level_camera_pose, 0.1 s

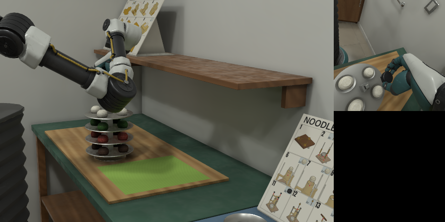R -229 267 1617, 1 100 0, -88 0 48, 26, tips 14 25 124, 24 66 126, 5 66 125, -10 42 56, -22 42 51. Base. Camera 540, 0 22 98, 100 -1 0
R443567654501600500412500548026t500500500i500500500m500500500r500500500l500500500 B500500500

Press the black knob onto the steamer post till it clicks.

R447566645500600500406500535011t504532488i497481494m500484493l501500500
